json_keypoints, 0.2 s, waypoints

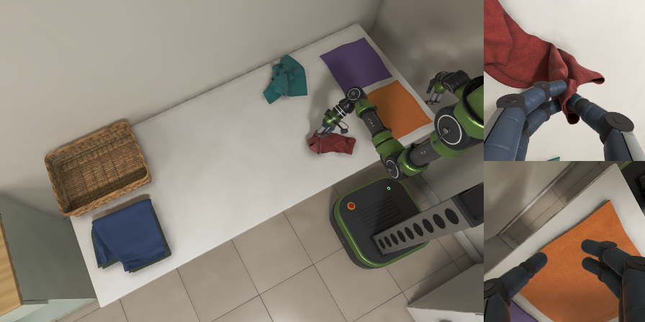R 394 -246 102, 0 0 -100, -86 51 0, 39, tips 0 -28 145, 12 27 147, -12 27 147. L 427 329 132, -5 31 -95, -14 94 32, 0, tips 0 6 145, 12 -6 146, -12 -5 147. Base. Camera -62 893 1560, 34 -12 -93, -41 -91 -3
{"right": {"points": [393.5, -246.3, 221.6, 418.8, -261.2, 101.6, 368.3, -231.1, 101.6], "thumb": [0.0, -28.5, 145.4], "index": [11.5, 27.4, 146.8], "middle": [-11.5, 27.4, 146.9]}, "left": {"points": [432.5, 291.1, 246.0, 425.5, 337.9, 135.3, 428.3, 319.2, 129.0], "thumb": [0.0, 5.8, 144.5], "index": [11.5, -6.1, 145.6], "middle": [-11.5, -4.9, 146.6]}, "base": [0.0, 0.0, 0.000]}

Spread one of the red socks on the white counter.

{"right": {"points": [393.3, -246.2, 222.0, 418.5, -261.3, 102.0, 368.1, -230.7, 102.1], "thumb": [0.0, -28.6, 145.4], "index": [11.5, 27.5, 147.0], "middle": [-11.5, 27.8, 146.9]}, "left": {"points": [429.3, 268.9, 285.7, 421.1, 317.5, 175.8, 424.3, 298.2, 169.0], "thumb": [0.0, -23.6, 124.8], "index": [11.5, 17.1, 133.2], "middle": [-11.5, 20.3, 132.0]}, "base": [0.0, 0.3, 0.000]}
